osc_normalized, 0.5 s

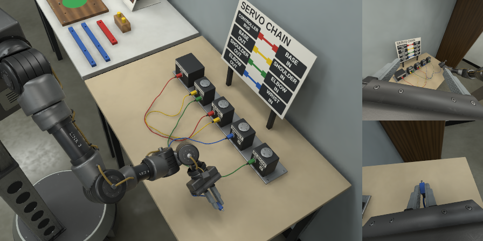R 322 -750 80, -7 -77 -64, -100 9 0, 13. L 400 38 653, 41 -87 -29, -91 -41 -5, 110. Camera -145 -1010 1199, 46 42 -78, 68 -73 0

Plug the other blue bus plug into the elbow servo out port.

[0.342, -0.008, 0.032, -0.003, -0.003, 0.556, 1.00, 0.000, 0.000, 0.000, 0.000, 0.000, 0.000, -1.00]
